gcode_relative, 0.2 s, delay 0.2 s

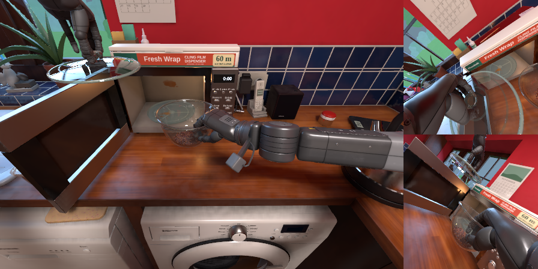R 501 5 1084, 42 44 -79, 54 57 61, 0, tips 15 42 123, 20 58 125, 3 53 124, -12 54 120, -28 60 109. L 561 267 1290, 0 0 -100, -98 -19 0, 29, tips 15 -25 124, 20 -69 125, 4 -69 125, -13 -64 122, -27 -66 109. Base. Head 0 34. Camera 107 2 1390, 80 0 -60, 0 -100 0

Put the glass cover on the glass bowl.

T1 G91 G1 X-0.9 Y0.5 Z0.5
T2 G91 G1 X-0.8 Y0.2 Z0.3 A0.0 B0.0 C0.0 S13.8
M100 (base) 3.4 0.0 1.2
